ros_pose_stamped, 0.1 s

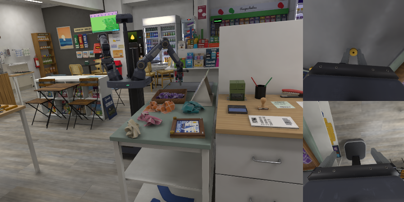R 445 5 306, 0 0 -100, 0 -100 0, 110. L -108 587 47, 0 0 -100, 96 27 0, 22. Base. Camera 2237 1053 576, -90 -32 -28, -31 95 -8
right_pose: {position: {x: 0.4447, y: 0.0048, z: 0.3061}, orientation: {x: 1.000, y: 0.000, z: -0.001, w: 0.001}}
right_gripper: {position: 0.1100}
left_pose: {position: {x: -0.1076, y: 0.5869, z: 0.0470}, orientation: {x: 0.606, y: 0.795, z: 0.000, w: 0.002}}
left_gripper: {position: 0.0223}
base: {forward: 0.0000, left: 0.0000, turn_left: 0.000}

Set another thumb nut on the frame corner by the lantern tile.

right_pose: {position: {x: 0.4447, y: 0.0050, z: 0.3061}, orientation: {x: 1.000, y: 0.000, z: -0.001, w: 0.001}}
left_pose: {position: {x: -0.0899, y: 0.5920, z: 0.0702}, orientation: {x: 0.567, y: 0.824, z: -0.001, w: 0.002}}
left_gripper: {position: 0.0162}
base: {forward: -0.0001, left: 0.0000, turn_left: 0.000}
